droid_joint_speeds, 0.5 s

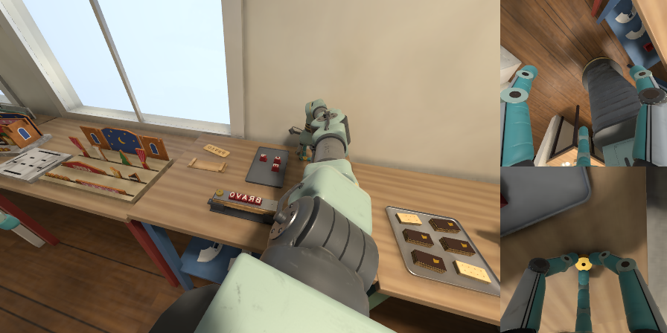R joints 27 87 -52 24 -96 93 -147, 164 -845 14, 0 0 -100, -61 -79 0, 20, tips 0 -18 146, 16 9 145, -16 10 146. L joints 119 16 -90 90 -104 121 -56, 451 29 318, 0 0 -100, 0 -100 0, 142, tips 0 82 147, 71 -41 147, -71 -41 147. Torso joints 348. Base. Head -62 39. Camera 64 -80 553, 36 -68 -64, -89 -47 0

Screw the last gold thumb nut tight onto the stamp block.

[-0.11, 0.50, -0.43, 0.89, 0.65, -0.40, 0.43, 0.96, 0.000, 0.000, 0.000, 0.000, 0.000, 0.000, 0.000, 0.000, 0.000, 0.00, 0.00, 0.00, 0.00, 0.00, 0.00, 0.00, 0.00, 0.000, 0.000, 0.000, 0.000, 0.000, 0.000, 0.000, 0.000, 0.000, 0.000, 0.000, 0.000, 0.000, 0.00, 0.00]
